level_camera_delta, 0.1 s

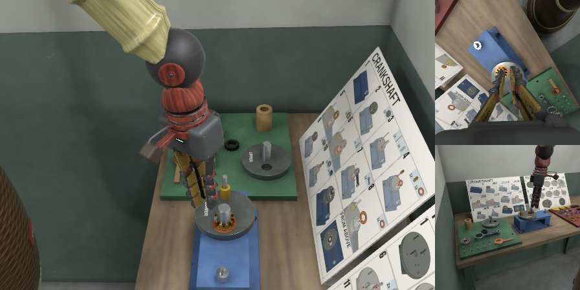R -44 580 554, 9 100 2, -77 6 63, 13. Camera 743, -3 64 77, 100 4 0

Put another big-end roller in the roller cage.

R486500552498478501500
